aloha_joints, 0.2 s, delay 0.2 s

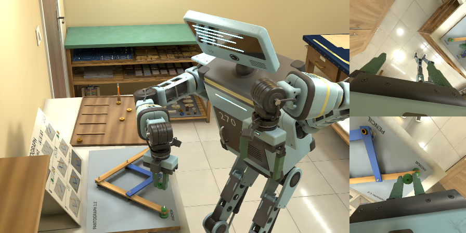R joints 107 0 -80 71 82 -98 -135, 517 50 127, -1 0 -100, -42 91 0, 25. L joints 1 132 34 85 128 -99 18, 452 418 389, 0 0 -100, 0 -100 0, 110. Torso joints 444. Base. Camera 1246 1062 1067, -54 -70 -47, -79 61 1
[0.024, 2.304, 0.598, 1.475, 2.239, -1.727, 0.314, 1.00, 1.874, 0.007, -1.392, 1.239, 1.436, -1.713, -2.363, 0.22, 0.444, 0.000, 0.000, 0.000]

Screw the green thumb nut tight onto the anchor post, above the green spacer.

[0.024, 2.304, 0.598, 1.475, 2.240, -1.727, 0.314, 1.00, 1.865, -0.134, -1.413, 1.026, 1.401, -1.669, -2.534, 0.15, 0.444, 0.000, 0.000, 0.000]
